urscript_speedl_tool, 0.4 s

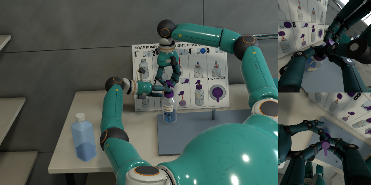R 61 774 1485, -1 100 4, 85 -1 52, 12, tips 0 -15 144, 12 16 146, -12 13 146. L 55 805 1481, 87 34 36, 49 -49 -72, 26, tips 0 7 143, 12 -8 144, -12 -64 147. Base. Camera 1768, -4 48 88, 100 7 0

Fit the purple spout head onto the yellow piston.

speedl(in_tool([-0.001, -0.001, 0.006, 0.00, 0.00, 0.00]), a=5) # right
rq_move(255) # right
set_thumb([0.000, 0.002, -0.004]) # right
set_index([0.000, 0.003, 0.004]) # right
set_middle([0.000, 0.000, 0.000]) # right
speedl(in_tool([0.000, 0.000, 0.000, 0.00, 0.00, 0.00]), a=5) # left
rq_move(232) # left
set_thumb([0.000, 0.000, 0.000]) # left
set_index([0.000, 0.000, 0.000]) # left
set_middle([0.000, 0.000, 0.000]) # left
set_base([0.000, 0.000, 0.000])
